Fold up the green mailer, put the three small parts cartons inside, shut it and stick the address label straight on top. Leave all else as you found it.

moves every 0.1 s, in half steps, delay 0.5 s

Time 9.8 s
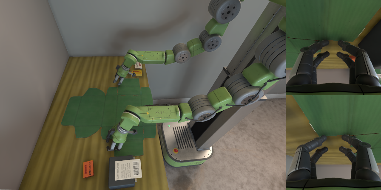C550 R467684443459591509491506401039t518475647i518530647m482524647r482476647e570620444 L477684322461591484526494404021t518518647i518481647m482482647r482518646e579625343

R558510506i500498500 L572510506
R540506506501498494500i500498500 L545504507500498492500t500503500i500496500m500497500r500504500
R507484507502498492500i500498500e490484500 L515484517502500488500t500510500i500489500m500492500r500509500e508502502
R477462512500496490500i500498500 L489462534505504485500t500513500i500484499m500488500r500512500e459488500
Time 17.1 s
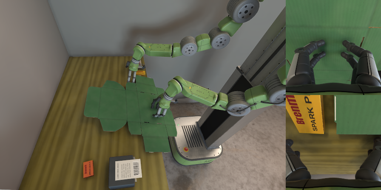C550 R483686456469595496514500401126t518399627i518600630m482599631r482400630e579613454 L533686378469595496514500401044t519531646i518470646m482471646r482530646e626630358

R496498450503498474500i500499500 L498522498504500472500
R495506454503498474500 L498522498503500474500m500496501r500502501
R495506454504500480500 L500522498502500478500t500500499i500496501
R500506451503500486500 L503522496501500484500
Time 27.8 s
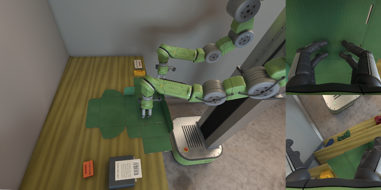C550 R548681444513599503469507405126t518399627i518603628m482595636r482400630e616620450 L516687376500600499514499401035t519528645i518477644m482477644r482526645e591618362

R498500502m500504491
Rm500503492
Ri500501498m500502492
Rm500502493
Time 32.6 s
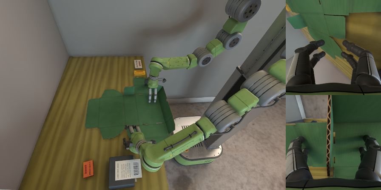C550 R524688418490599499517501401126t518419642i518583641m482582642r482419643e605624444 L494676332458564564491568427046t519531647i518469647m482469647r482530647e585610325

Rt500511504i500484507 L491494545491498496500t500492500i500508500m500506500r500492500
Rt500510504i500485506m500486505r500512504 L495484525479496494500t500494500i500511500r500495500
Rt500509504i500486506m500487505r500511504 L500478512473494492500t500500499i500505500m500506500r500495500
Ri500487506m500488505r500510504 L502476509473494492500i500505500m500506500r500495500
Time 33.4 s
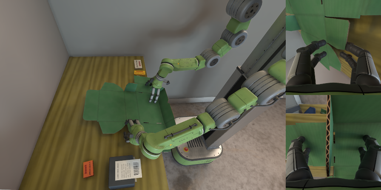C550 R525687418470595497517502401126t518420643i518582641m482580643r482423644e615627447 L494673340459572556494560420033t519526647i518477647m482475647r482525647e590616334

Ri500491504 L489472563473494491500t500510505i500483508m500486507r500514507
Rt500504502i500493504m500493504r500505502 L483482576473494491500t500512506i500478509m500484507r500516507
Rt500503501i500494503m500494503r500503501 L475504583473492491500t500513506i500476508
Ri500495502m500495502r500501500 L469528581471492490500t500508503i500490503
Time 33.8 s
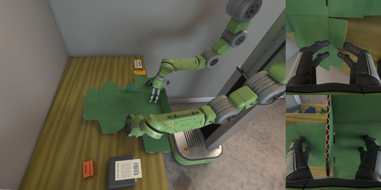C550 R525687418470595497517502401126t518420643i518582641m482580642r482423644e615627447 L496666343461584538502542409010t519516644i518490642m482490642r482510642e593618341

Rt500502501i500496502m500496502 L466548567471492490500i500500499
Rt500502501r500500501 L467558550473492491500t499500500i500504499m500499500r500501500
Rt500504501i500494503m500494502r500502501 L478544528483494494500t500498499m500501500r500499500
Rt500505502i500492504m500493503r500504502 L488520510t500497499m500501500r500499500
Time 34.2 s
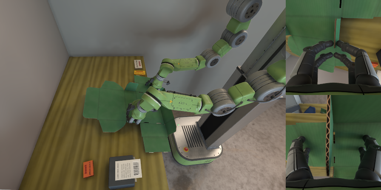C550 R525687418470595497516502401126t518420643i518582642m482581643r482423644e615627447 L494660356465592517509522403022t519521647i518483646m482484646r482516645e590616352

R499536504t500504502i500493504r500503501 Lt500496499
Rt500507504i500490505m500490504r500507503 Lt500496499
Rt500510504i500486506m500487505r500511504 Lt500495499
Rt500509504i500487506m500488505r500510504 L496504497t500496499
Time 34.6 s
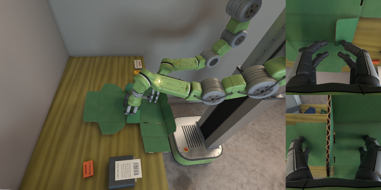C550 R525687418471596497516502401126t518419643i518583641m482581643r482422644e614627447 L489669369471596496516501401031t518526649i518479647m482479647r482521646e582610361

Rt500507503i500489505m500490505r500507503 L503488486t500497499
Rt500506503i500490505m500491504 L512466472t500496499i500502500m500502500r500499500
Rm500492504r500505502 L517462457500500498500t500494500i500505500m500505500r500496500
Rt500505502i500492504m500493503r500504501 L515472444t500499500i500505500m500505500
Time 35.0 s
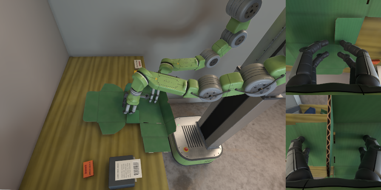C550 R525687418471596497517502401126t519419643i518582641m482581642r482422644e614627447 L488670369471595495517500401027t518523648i518480647m482480647r482520646e582610361

Rt500504501i500494503m500495502r500502500 L509486445t500502500i500505500m500505500r500496500
Rt500503501i500495503m500496502r500501500 L504498450t500503500i500506500m500505500r500496500
Ri500494503m500495502r500502501 L502504462i500505500m500505500r500496500
Rt500506503i500490505m500490504r500507503 L500504471i500506500m500505500r500496500
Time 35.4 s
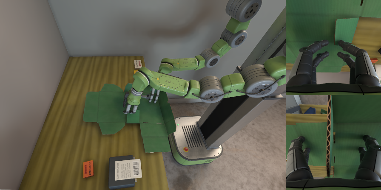C550 R525687418471596497517502401126t519419643i518583641m482581643r482423645e614627447 L491665365470595495517500401022t518518647i518480647m482481647r482519646e585612359

Rt500509504i500486506m500486505r500511504 L497504483i500506500m500505500r500496500
Ri500485506m500486506r500512505 L495504493i500506500m500505500r500496500
Li500505500m500505500r500495500
Rr500511504 Lm500504500r500495500
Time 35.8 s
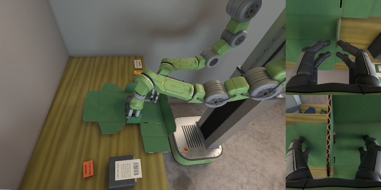C550 R525687418471596497517502401126t519419642i518583641m482581642r482422644e614627447 L494662354471596495517500401016t518519647i518487647m482487647r482515646e587613354

Lr500495500
Rt500508503i500488505m500489504r500508503 Lt500497499i500504498m500504498r500497498
Rt500507503i500489505m500490504r500507503 L494506501t500488495i500517491m500517491r500484492
Rr500506503 L492508500t500496500i500501500m500502499r500497500
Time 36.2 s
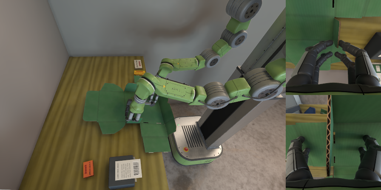C550 R525687418470595497517502401126t519419643i518582641m482580643r482423644e614627447 L494662351471596495517500401010t518519647i518493647m482493647r482510646e587613354

Lt500500501i500500501m500503498r500498499
L492506500t500489495i500515491m500520489r500481490
Rt500506503i500490505m500491504r500506502 Lt500477488i500531477m500535476r500466477
Ri500491505m500492504r500505502 Lt500472484i500536470m500540469r500461470
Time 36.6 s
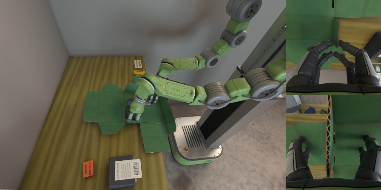C550 R525687418470595497517502401126t519419642i518582641m482580643r482423644e615627447 L494662351471596495517500401005t518517646i518497646m482494647r482507647e587613354

Rt500505502i500492504m500493503r500504501
R499538504i500493504m500494503r500503501 L500500500500500500500t500476487i500531477m500536474r500464475
R497540504507504495500t500504502i500494503m500495502r500502501 L507496504500500502500t500479489i500528480m500533477r500467478
R497542504508504489500 L511498506499500506500t500481491i500526483m500531480r500470481
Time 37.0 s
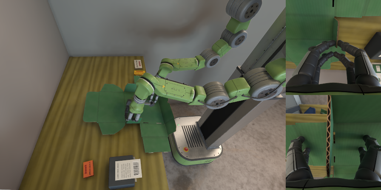C550 R525687418471596497517502401126t519419642i518582641m482580643r482423645e614627447 L493662351471596495517500401000t518514646i518500645m482496646r482506646e587613354

R497542504511504484500t500505503i500492504m500493503r500505502 L511506506499498506500t500482491i500525483m500529481r500471482
R499540506513502478500 L511514506498496508500t500483492i500524485m500528483r500472484
R499540504511502476500t500506503m500492504r500506503 L515518507498492510500i500523485m500527483r500473484
R501540504511504476500 L521518508498490510500t500484493m500527484
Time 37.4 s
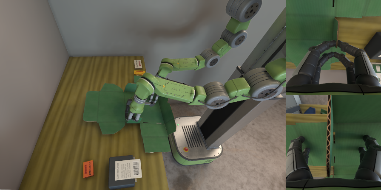C550 R525687418472596497517502401126t519419642i518582642m482581643r482422644e614627447 L495661352470595495517500401000t518513645i518501644m482497646r482506646e588614354

R503540505513502476500 L529520510498486510500i500523486m500526484r500474485
R505538505512502480500t500505502i500494503m500493503r500504502 L532518513498484510500i500522486
R507538506511502486500t499504502i500495503m500495503r500503502 L536516511496484507500t501485493
R507538506510502490500t499502500i500496502m500496502r500501500 L538516512496484507500m500526485
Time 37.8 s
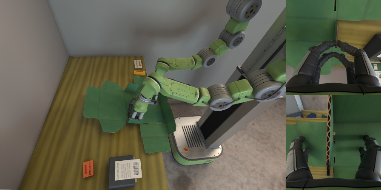C550 R524688418484599499517501402126t519419643i518582642m482581642r482422644e606624444 L498663353463593493520500402000t518513645i518500645m482496646r482506646e596619355

L540516512496482507500
Ri500496502m500496502r500500499 L540516512496484507500
Rt500502501i500495502m500495502r500501500 L537520510496484507500
Rt500506503i500489505m500489505r500507503 L531522508497486505500
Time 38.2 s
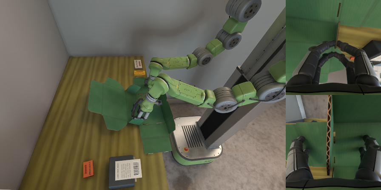C550 R524688418497600501518501402126t519420643i518582642m482582642r482422644e599622442 L504665355457589487530500405000t517513645i518500645m482496646r482506646e606624356

Rt500510505i500484507m500484507r500513506 L527522509497488504500
Rt500515506i500478508m500478508r500520507 L521524506497490504500m500525485r500475486
L513524505497494505500
Rt500512504i500482507m500481507r500516505 L507532504
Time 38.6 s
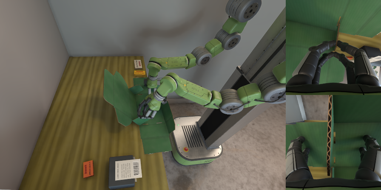C550 R524688418498600501518501402126t519420642i518583641m482582642r482422643e597621442 L512667358452585479541500409000t518513645i518500645m482496646r482506646e616628357

Rt500509504i500486506m500485506r500512504 L504542501498498498500
Rt500506502i500489505m500489505r500507503 L502546498
Rt500504502i500491504m500491504r500505502
Rt500501501i500492504m500493503r500502501
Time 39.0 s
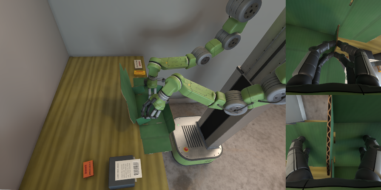C550 R524688418498600501518501402126t519420643i518582642m482581642r482423644e597621442 L516669359449582473547501412000t518513645i518500645m482496646r482506646e622630358

Rt500501500i500494503m500494502r500501500 L497540493502502492500
Rt500499500i500495503m500496502r500500501
Rr500499500
Rt500501500i500494503m500495503r500501501 L499542494
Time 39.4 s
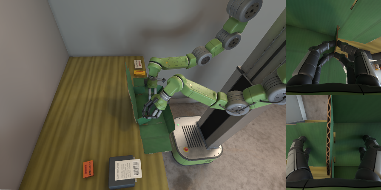C550 R524688418498600501517502402126t518422644i518582642m482581643r482424645e597621441 L517670360447580472548501413000t518513645i518500645m482498645r482507645e623630358

R509538506509502498500r500501500 L513550497
Rt500499500i500495503m500496502 L523558498
Rt500499500m500496502r500499500 L517556497
Rt500500501i500494503m500495502r500501500
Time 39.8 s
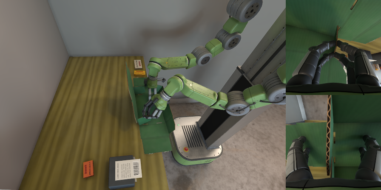C550 R524688418498600501517502402126t518422644i518582642m482581642r482422644e597621441 L517670360447580472548501412000t518513645i518500645m482498645r482507645e623630358

L499544494
Rt500499500i500495503m500496502r500501500
R507526506t500499499i500496502m500497502r500499500 L499544494t500484492i500526482m500525485r500472486
R506480509505502497500t500492496i500503499m500504499r500492497 L501546494502500490500t500483491i500528480m500527483r500470484
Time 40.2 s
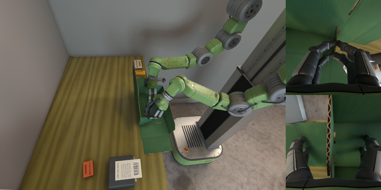C550 R524688418498600501517502402126t518422644i518583642m482582642r482423644e597621441 L520672360445579471548501412000t519512645i518499646m482499644r482507644e627631357

R505424513503502496500t501482488i500513492m500514492r500482490 Li500529480r500469484
R496378511498500500500t501479485i500520487m500520487r500477486 L504546493t500483491
R500380522498504500500t500485487i500517488m500517488r500482487 L504544493504502489500
R511418566498522498500m500509492
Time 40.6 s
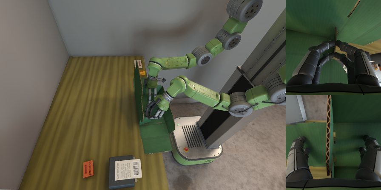C550 R524688418498600502517502401126t518422644i518583642m482582642r482423644e597621441 L520672361445578471548501412000t519512645i518499646m482499644r482507644e627631357

R528460606500540498500r500498497 L502544492
R554494617500552498500t500499499
R574516609501558496500
R579528602500560498500
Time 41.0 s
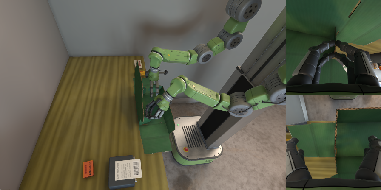C550 R526667422499600500516500401126t519401630i518599632m482599632r482400631e599616443 L521673361444578471548502412000t519512645i518499646m482499644r482508644e628631357

R576540589502558500500
R565578560499552506500e592518498 Le494504501
R554612535496548511500e594536490 Le494502501
R549628522495548515500
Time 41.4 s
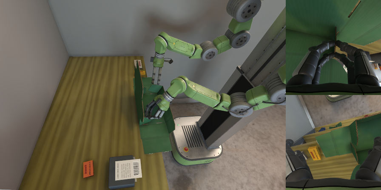C550 R537663445499600499481499402126t518399627i518602629m482600630r482401633e612617450 L521673361444578471548502412000t519512645i518499646m482499644r482508644e628631357

R540628516496544520500
R513626507494526527500
R484612499494508531500
R459572492498502522500
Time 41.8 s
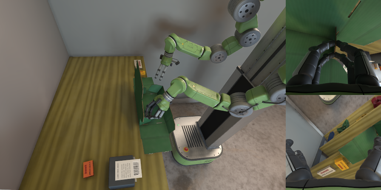C550 R552678459493600497445494417126t518399627i518602629m482600630r482402633e631623450 L521673361444578471548502412000t519512645i518499646m482499644r482508644e628631357

R449528492
R464482497
R485452501
R496442501501500496500
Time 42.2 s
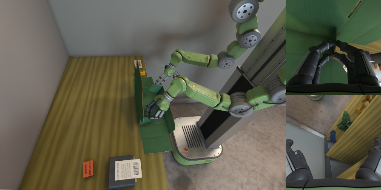C550 R555704461475597495432479430126t518399627i518602629m482600630r482402633e643630447 L521673361444578471548502412000t519512645i518499646m482499644r482507644e628631357

R495444497502500492500m500503498
R493442493503498486500 L500540492506500483500
R494438491504494482500t500503502i500497502m500499500r500499498 L496536491504500478500
R490436488504488482500t500504503i500495504m500494504r500501500 L493534493505502476500
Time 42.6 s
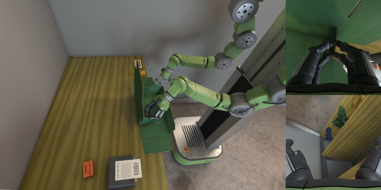C550 R548702461471596495432476431126t518399627i518602629m482600630r482402633e640630448 L520673361444578471548502412000t519512645i518499646m482499644r482508644e628631357

R485436485506480483500t500508505i500488508m500488508r500508504 L491534492505502476500
R475432485508466481500t500514509i500478513m500478512r500518509
R467430483508450481500t500513508i500479512m500478511r500518508 L500538492505500487500
R459432471506440481500t500497499i500504497m500505496r500490491
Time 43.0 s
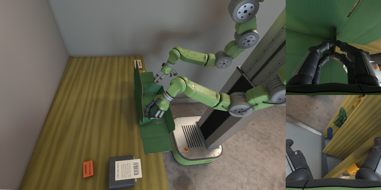C550 R549689460479598497432483429126t518400627i518602629m482600630r482402633e637628449 L520672360447580471548501412000t519512645i518499646m482499644r482508644e626631357

R457442463506436483500t500497500i500506496m500509495r500489492
R452458464504434489500t500494497i500504497m500507496r500496497
R450472465501432496500t500501501i500498501m500500501r500504502 L504542493502500490500
R448480463500430500500t500502502i500499500m500499500r500502501 L509548494502500498500
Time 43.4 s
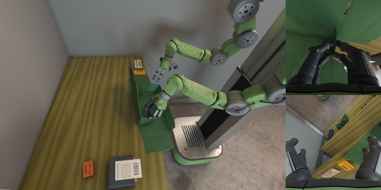C550 R545674458492600499450495414126t518413636i518583641m482580642r482418642e625624451 L519672360451583472548499412000t519512645i518499646m482499644r482508644e623630358

R451482461500436500500t500506504i500493504m500493504r500506503 L515554495501500504500
R462476464500458500500t500502502i500498501m500497502r500501501 L511552494502502500500
R474470466t500504504i500497503m500497503r500503503
R480468469500510500500t500503503i500498502m500498502 L504546493502500488500
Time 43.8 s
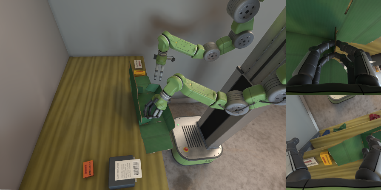C550 R536664451500600500497500400126t518408634i518587638m482587638r482412637e611617451 L519672360451582472548499412000t519512645i518499646m482499644r482508644e623630358

R482470476500526500500t500505504m500497502r500504503
R487484485500520500500t500505502i500495502m500494503r500505503
Rt500510504i500487505m500485506r500514506
R495502497t500503501i500499500m500499500r500502501
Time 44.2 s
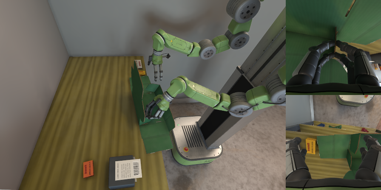C550 R529659443500600500529500404126t518412638i518584640m482584641r482414639e603613449 L520673361444578471548502412000t519512645i518499646m482499644r482508644e628631357

Rt500503501i500496502m500495502r500506502
Rt500498500i500505499m500507498r500496499
Rt500498500i500504499m500505498r500497499
R495504497
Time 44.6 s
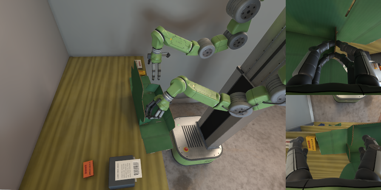C550 R527655440500600500517500401126t518419642i518578643m482577644r482420643e601611448 L520673361444578471548501412000t519512645i518499646m482499644r482507644e628631357

R493506496r500498499
R493504496
hold
hold
R494506501500502498500t500501500r500501500
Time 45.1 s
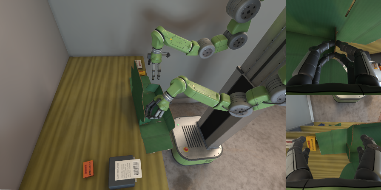C550 R527654440500600500517500401126t518420643i518579644m482579644r482421644e601611448 L520673361444578471548502412000t519512645i518499646m482499644r482507644e628631357

R490514520500514498500t500495496i500505496m500505496r500495496
R486524540500524500500t500489492i500511492m500511492r500489492
R483530552500530500500t500484488i500517489m500517489r500483489
R483530552500530500500t500484487i500518488m500518488r500482488
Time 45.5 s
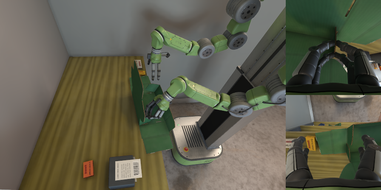C550 R527655440499600500517500401126t518419643i518580643m482580643r482420643e600611448 L520673361444578471548502412000t519512645i518499646m482499644r482507644e628631357

R487534546500530500500m500513492r500487492
R490540539502530500500
R497554524502532500500
R504566509500532500500
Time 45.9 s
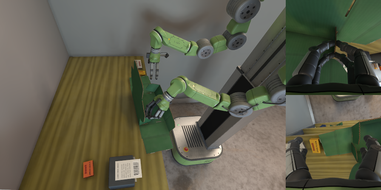C550 R525659448500600500502500400126t518410636i518590637m482589637r482411637e599614450 L520673361444578471548502412000t519512645i518499646m482499644r482507644e628631357

R510574502500532500500e520526500
R510574500502532500500
R510574500502532500500
R508570500500530500500
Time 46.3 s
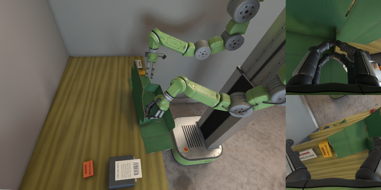C550 R524667457500600500478500402126t518400627i518600630m482602629r482398629e599618452 L520673361444578471548502412000t519512645i518499646m482499644r482507644e628631357

R504558501500520500500
R500542498 L504544493
R511524494500504500500 L500540490506500483500
R526510491500508500500 L496534489507502477500
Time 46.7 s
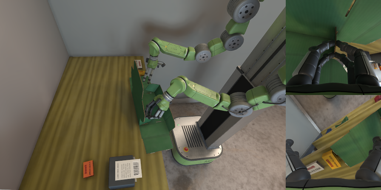C550 R527683458500600500455500410126t518400627i518600630m482602629r482398629e603624452 L520673361444578471548502412000t519512645i518499646m482499644r482507644e628631357

R535508489502510498500i500502498 L494532491507502477500
R535506487503508496500i500502499 L494532491506500479500
R537506487503508496500
R535506489503508496500i500501499 L502538492
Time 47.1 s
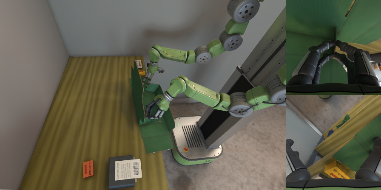C550 R529691458499600499447499415126t518400627i518601630m482603628r482398629e605627453 L520673361445579471548501412000t519512645i518499646m482499644r482508644e627631357

R520504492m500498502 L509546494501500496500
R507498495m500497502 L515552495499500504500
R500476498i500498501 L511552494502500502500
R502456500502498498500i500499501m500497502 L506546493
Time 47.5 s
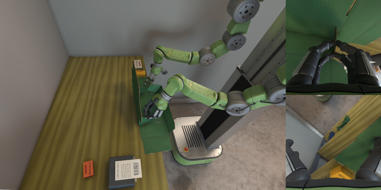C550 R537692456499600499440498420126t518400627i518604627m482604627r482398629e613628452 L519672360451582473548500412000t519512645i518499646m482499644r482507644e623630358

R522478504501504504500m500501500
R549516510498510508500m500502499
R563536513498514512500
R563538513498516512500
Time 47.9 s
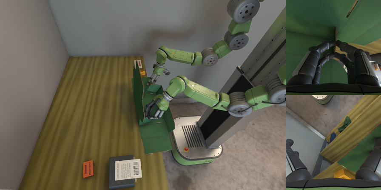C550 R540690455500600499438499421126t518400627i518602629m482601629r482398629e616628452 L520673361444578471548502412000t519512645i518499646m482499644r482507644e628631357

R561538510498516512500
R557536512498514512500
R533522507
R508508500500504502500
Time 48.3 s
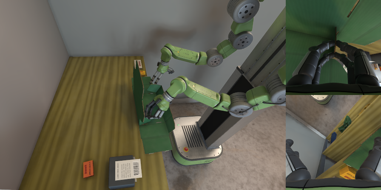C550 R549690458493600499434495425126t518400627i518602629m482603629r482398629e629629451 L520673361444578471548502412000t519512645i518499646m482499644r482507644e628631357

hold
hold
R477526503501496506500
R460548508499492516500
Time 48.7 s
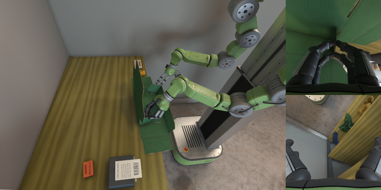C550 R561696460485599498428488432126t518400627i518602629m482602629r482398629e644629448 L520673361444578471548502412000t519512645i518499646m482499644r482507644e628631357

R451556510498492520500
R449554508496492518500
R441540500498494512500
R436518493
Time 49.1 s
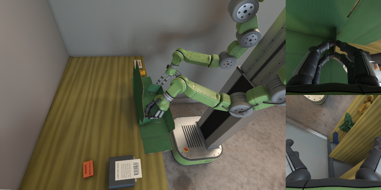C550 R559698460483599497428486432126t518400627i518602629m482602629r482398629e644629448 L520673361444578471548502412000t519512645i518499646m482499644r482507644e628631357

R456482493
R482452500
R491440502m500502498e504498499
R492442498m500504496e502498500
